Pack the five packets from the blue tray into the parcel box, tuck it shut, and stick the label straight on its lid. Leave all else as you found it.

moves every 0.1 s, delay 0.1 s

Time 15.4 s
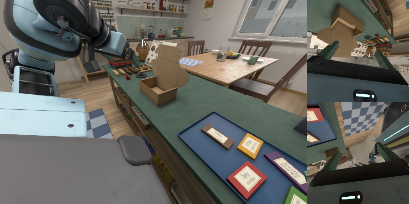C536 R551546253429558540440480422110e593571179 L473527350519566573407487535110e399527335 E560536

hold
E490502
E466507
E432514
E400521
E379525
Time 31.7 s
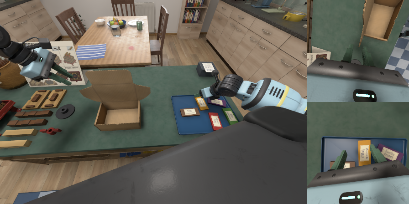C554 R575623352493587549596492527070e635567273 L409579335529594519511517402028e380548251 E481554

R515508497487511503497 L511511503488503497500
R509504498493507502500 L507507502492502498500
L502502501498500500497
R500499500500500500500 L499499500500500500497
R500499500 L499500499500500500500
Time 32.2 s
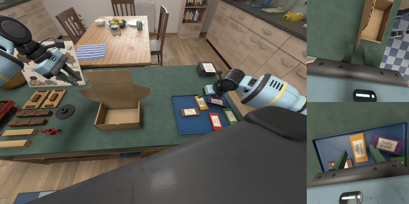C554 R581626351496594534599500512067e634569275 L413583337534594503507500400025e389548260 E481554

hold
hold
hold
R500513499500500500497
R501526497
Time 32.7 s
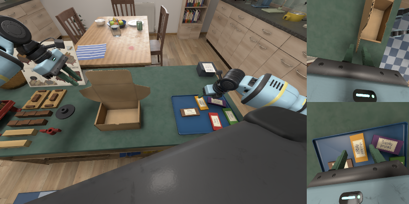C554 R581626351496594534599500512067e634569275 L413583336534594503507500400025e389548260 E481554

R501529497
R500526498500499500500
R500522499
R500517500
R500510500
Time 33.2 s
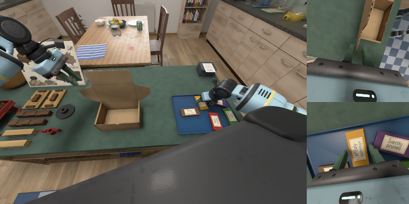C554 R582640350495594533599500513064e632575273 L413583336534594503507500400025e389548260 E481554

R500509499499500500481
hold
hold
hold
hold
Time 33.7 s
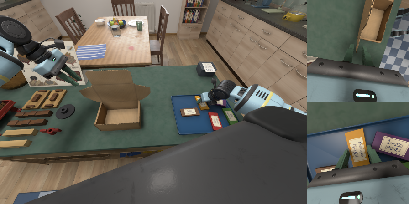C554 R582640351498594535599498513053e632576273 L413583337534594503507500400025e389548260 E481554

hold
R496494497
R491481495
R479473493
R465476486500501500500
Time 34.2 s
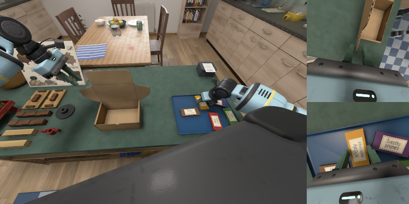C554 R580637349496594533599500513053e632574273 L413583336534594503507500400025e389548260 E481554

R458481483 L500500500
R457484483500501500500e482518513
R456484483
R456485483500501501500
R455485482
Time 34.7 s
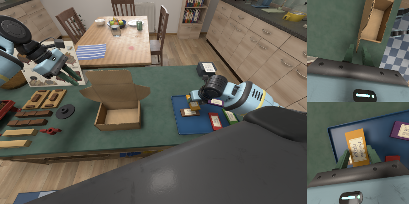C554 R559626341497594534599499512053e624582280 L413583337534594503507500400025e389548260 E481554

R455486483
R455487484500501500500
R454488485e459512524
R452490486499501500500e462500530
R452493488e463491532
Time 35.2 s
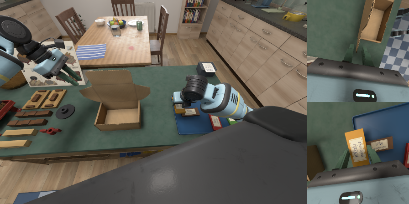C554 R533618332497594534600500510053e604593291 L413583337534594503507500400025e389548260 E481554

R451496489e462488531
R451498490e461485529
R451499492500501501500e459483527
R450499493e457480524
R450500493e456477522
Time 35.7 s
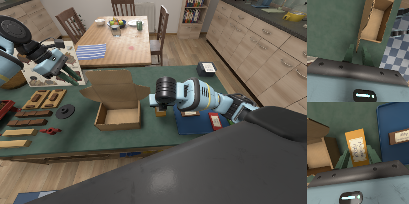C554 R506616326498594534600500508053e582586307 L413583337534594503507500400025e389547260 E481554

R450500494e454480515
R450500495499500500500e452490506
R450499496e451496499
R451500496500500501500e452498496
R450500497e453496493
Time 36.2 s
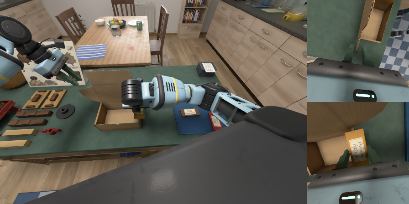C554 R479616323498594533600499508053e555578313 L413583337534594503507500400025e389548260 E481554

R450500496e452494490
R450499496e453491487
R450500496500501500500e453490484
R453499497e456489482
R472500498e475493488
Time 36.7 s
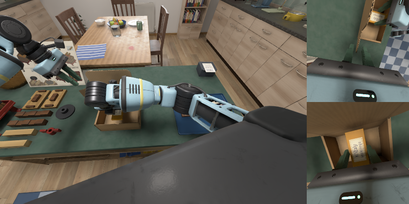C554 R451616321499594533600499506053e528574307 L413583337534594503507500400025e389547260 E481554

R491500500
hold
hold
hold
hold
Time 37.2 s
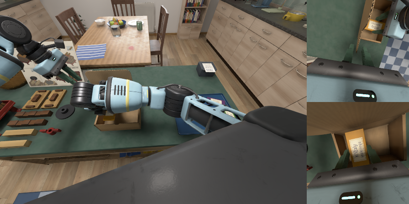C554 R443616321498594534600500506053e521572304 L413583337534594503507500400025e389548260 E481554

R500519501
R500539503500500499500
R500545503
R499540503501499499500
R500533502
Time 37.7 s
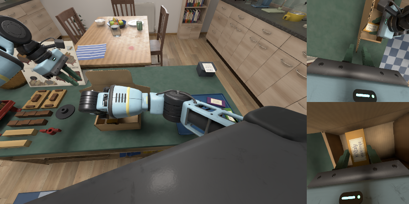C554 R443629322499594533600498506053e521578301 L413583337534594503507500400025e389548260 E481554

R500524500
R500512500
R500503500500500500515
R500500500
hold
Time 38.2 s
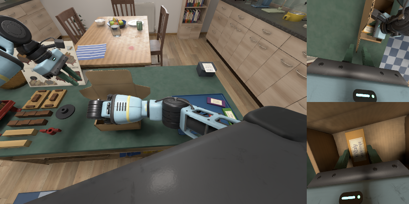C554 R443640322500594534600498507063e520582298 L413583337534594503507500400025e389548260 E481554

hold
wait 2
R500480499e501490508
R501459498e502483513
R503450497500501500500e503482513
R508453496499503500500e504484512
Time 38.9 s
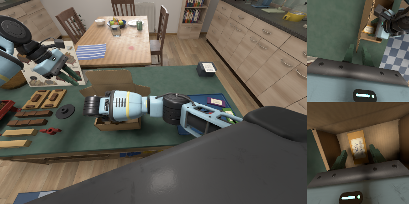C554 R443631322500594535600498507068e521578301 L413583337534594503507500400025e389548260 E481554

R523466500499509500500e514493513
R538482504500515500500e526503514
R546493506500517500500e533504516
R548498507500518500500e536494520
R549500507500519500500e538485521
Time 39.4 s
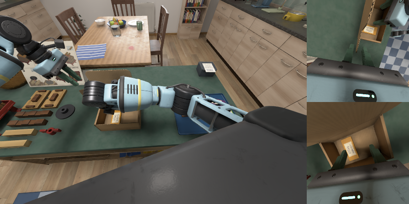C554 R458615322505594534599499488068e531575308 L413583336534594503507500400025e389548260 E481554

R549502506499518500500e538481520
R548502506499518500500e538479518
R548503506499519500500e538477515
R548503506499519500500e538474513
R548504505499518500500e538479509
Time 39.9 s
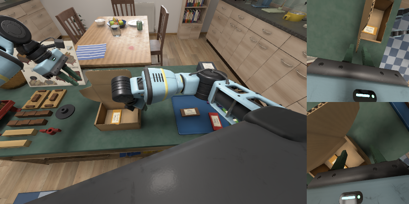C554 R485616326516594530589499455068e553565319 L413583337534594503507500400025e389548260 E481554

R548506504499518500500e539493503
R547506504499518500500e540502498
R548508504499518500500e540505495
R547508504500519500500e541503494
R546508503500518500500
